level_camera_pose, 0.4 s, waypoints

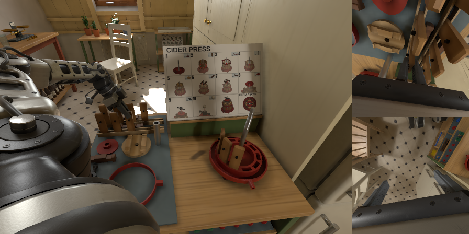R 433 110 -105, 0 100 0, -62 0 78, 110. L -204 419 583, 42 91 5, -11 0 99, 11. Base. Head 52 37. Camera 538, 0 60 80, 100 0 0
R608527224500600500438500578110 L449605396542591505489500599011 B500500500 E500500

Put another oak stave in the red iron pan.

L452582393540591490525500597000
